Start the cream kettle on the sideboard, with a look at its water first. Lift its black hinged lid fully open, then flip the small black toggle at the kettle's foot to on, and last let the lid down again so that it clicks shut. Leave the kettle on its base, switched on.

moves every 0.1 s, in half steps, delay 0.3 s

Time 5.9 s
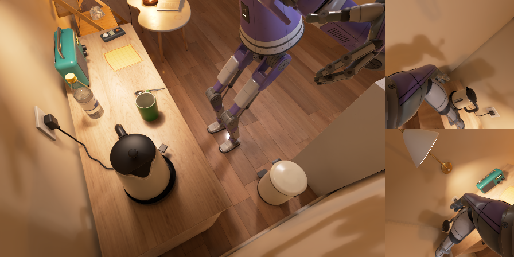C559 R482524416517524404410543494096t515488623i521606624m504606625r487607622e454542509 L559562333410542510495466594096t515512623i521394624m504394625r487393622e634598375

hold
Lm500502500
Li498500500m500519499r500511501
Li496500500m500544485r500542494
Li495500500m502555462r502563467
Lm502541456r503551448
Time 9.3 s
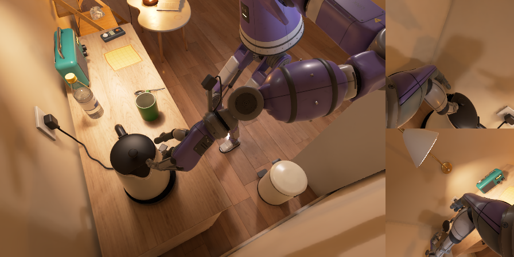C559 R482524416517524404410543495096t515488623i521606624m504606625r487607622e454542509 L477607300418554520523499597023t515480624i515426625m506456575r490460566e596567329

hold
L500500500
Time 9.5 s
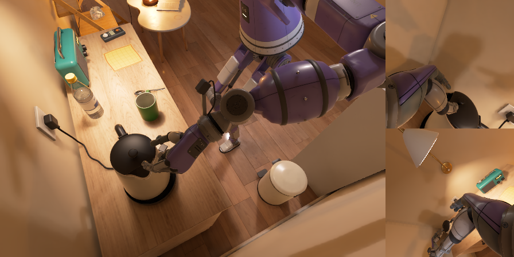C559 R482524416517524404410543494096t515488623i521606624m504606625r487607622e454542509 L475609300419555520524501597023t515480624i515426625m506456575r490460566e591563327

Lt500499500
L490504504t501497500i500501500m500500499
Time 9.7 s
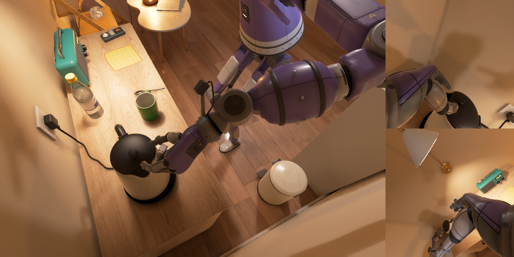C559 R482524416517524404410543494096t515488623i521606624m504606625r487607622e454542509 L475609299419555520524501597023t515480624i515426625m506456575r490460566e590563327

L475514508t501493499i501506499m500500498r500500499
L465522512t500499500i500501500m500500499r499500500
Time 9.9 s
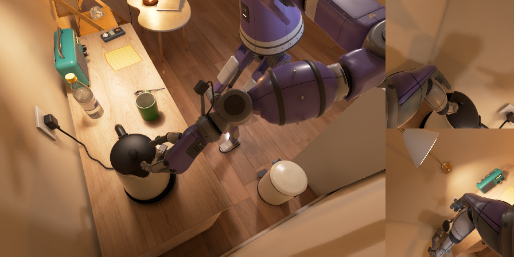C559 R482524416517524404410543494096t515488623i521606624m504606625r487607622e454542509 L475609299419555520524501597023t515480624i515426625m506456575r490460566e590563327

L461524513t500495499i500505499m500500499r500500499
L464520510t500503501i499498501m500500501r500500501
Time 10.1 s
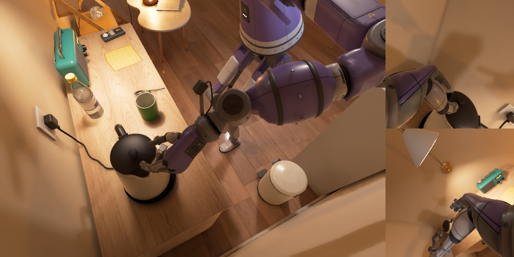C559 R482524416517524404410543494096t515488623i521606624m504606625r487607622e454542509 L474610300419555520524501597021t515478624i515427625m506456574r490460566e589562327

L473518508498500501500
L481514506
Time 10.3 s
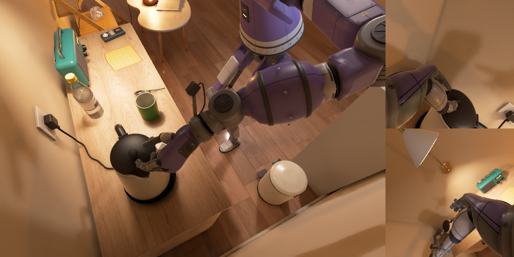C559 R482524416517524404410543494096t515488623i521606624m504606625r487607622e454542509 L470612301419555520524501597018t515476624i516429625m506456573r490460566e585561326

L487510503
L491504502
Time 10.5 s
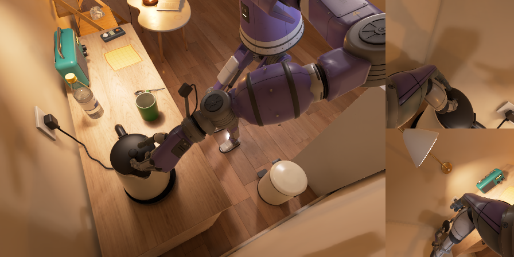C559 R482524416517524404410543494096t515488623i521606624m504606625r487607622e454542509 L466614302419555520524501597018t515476624i515429625m506457573r490460566e580560325

hold
hold
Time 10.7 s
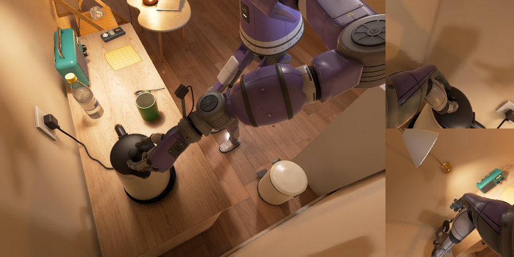C559 R482524416517524404410543494096t515488623i521606624m504606625r487607622e454542509 L464616303418554520524501597021t515478625i515428626m506457574r490460566e577560325

Lt500495500i500504500
Lt500494500i500506500
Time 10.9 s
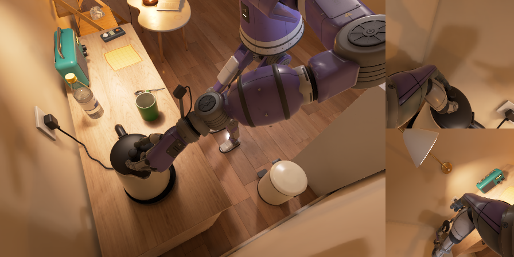C559 R482524416517524404410543494096t515488623i521606624m504606625r487607622e454542509 L464616303418554520524502597021t515478625i515428626m506457574r490460566e576560325

Lt500494500i500506500
Lt500495500i500506500
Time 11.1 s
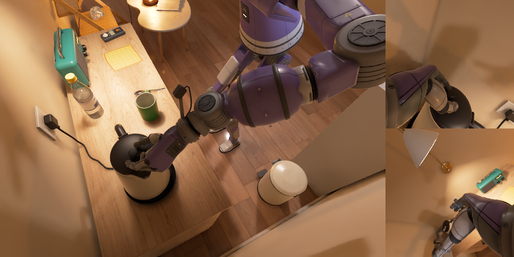C559 R482524416517524404410543494096t515488623i521606624m504606625r487607622e454542509 L464616303418554520524502597021t515478625i515428626m506457574r490460566e576560325

Lt500495500i500506500
Lt499495500i500506500
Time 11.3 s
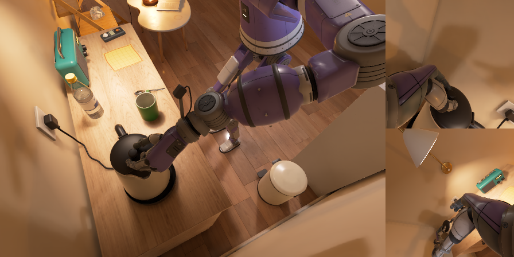C559 R482524416517524404410543494096t515488623i521606624m504606625r487607622e454542509 L464616303418554519524502597014t515473625i515431626m506457574r490460566e576560325

Lt500498499i500503499
Lt500494498i501507498m500500499r500500499
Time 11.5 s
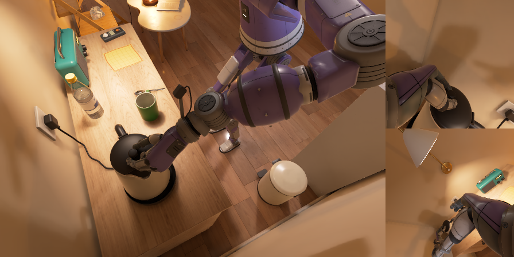C559 R482524416517524404410543494096t515488623i521606624m504606625r487607622e454542509 L464616303418554519524502597010t516471625i515434626m506457574r490460566e576560325

Lt501490497i502511497m500500497r500500497
Lt501488496i502512496
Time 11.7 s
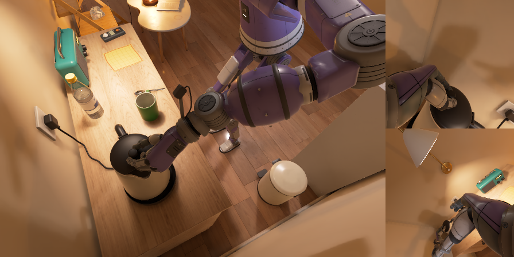C559 R482524416517524404410543494096t515488623i521606624m504606625r487607622e454542509 L464616303418554519524502597009t515470625i515436626m506457574r490460566e576560325

Lt501490497i501509497m500500497r500500497
Lt500490497i501509497m500500497r500500497
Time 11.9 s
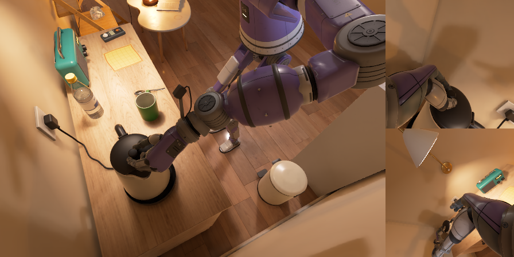C559 R482524416517524404410543494096t515488623i521606624m504606625r487607622e454542509 L464616303418554519524502597008t515469624i515436626m506456574r490460566e576560325

Lt500490498i501508498m500500497
Lt499492498i501506498m500500497r500500497
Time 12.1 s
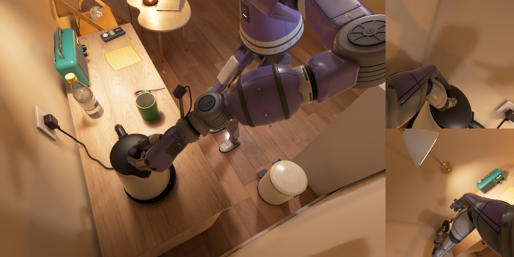C559 R482524416517524404410543494096t515488623i521606624m504606625r487607622e454542509 L464616303418554520524501597004t516467624i516440625m506456571r490460564e576560325

Lt499494499i501505499m500500497r500500497
Lt498497499i500502499m500500497
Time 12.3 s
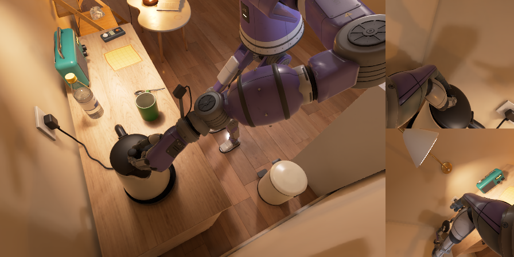C559 R482524416517524404410543494096t515488623i521606624m504606625r487607622e454542509 L464616303418554520524501597003t517467624i516441625m506456570r490460562e576560325

L500498500499500498500t498496499i500504499m500500497r500499498
L498494501493498495500t498496499i500502499m500499498
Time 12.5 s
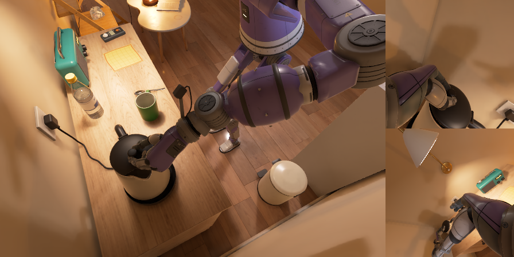C559 R482524416517524404410543494096t515488623i521606624m504606625r487607622e454542509 L464616303418554520524501597002t517466624i516441625m506456568r490460560e576560325

L498488504485496492500t499496499r500498499e497496500
L495480510475494487500m500500501r500499500e494492500
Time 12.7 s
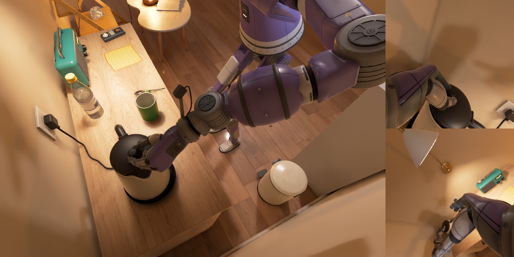C559 R482524416517524404410543494096t515488623i521606624m504606625r487607622e454542509 L464616303418554520524501597003t516466624i516441625m506456566r490460559e576560325

L494476511470494481500e484484500
L491470514467494481500i501505499
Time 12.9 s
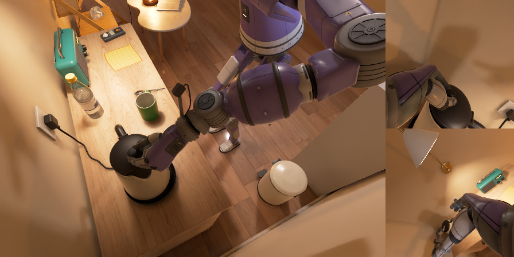C559 R482524416517524404410543494096t515488623i521606624m504606625r487607622e454542509 L464615303419557517523504597004t516467624i516440625m506456565r490459558e576559325

L490474516466492482500i501504499r500500501
L490478519463492482500
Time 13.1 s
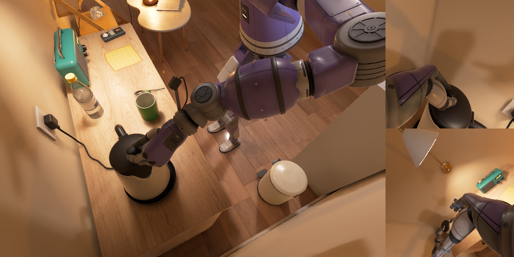C559 R482524416517524404410543494096t515488623i521606624m504606625r487607622e454542509 L463613304422562510522512597004t516467624i516439625m506456565r490458558e575559325

L487478519463492482500
L486480520466494482500
